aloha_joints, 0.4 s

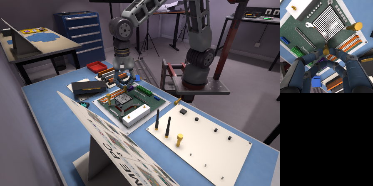R joints 59 20 103 0 57 26, 588 -447 78, 1 0 -100, 9 -100 0, 11, tips 18 -14 146, 18 14 146, -18 6 143, -18 -5 143. Torso joints 260. Base. Camera 1159 -365 439, -81 -1 -59, -1 100 -1
[1.031, 0.350, 1.794, 0.008, 0.993, 0.447, 0.09, 0.018, -0.014, 0.146, 0.018, 0.014, 0.146, -0.018, 0.006, 0.143, -0.018, -0.005, 0.143, 0.260, 0.000, 0.000, 0.000]

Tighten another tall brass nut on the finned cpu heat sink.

[1.008, 0.328, 1.827, 0.008, 0.978, 1.364, 0.00, 0.019, -0.002, 0.141, 0.018, -0.004, 0.138, -0.018, -0.002, 0.139, -0.018, 0.004, 0.138, 0.260, 0.000, 0.000, 0.000]
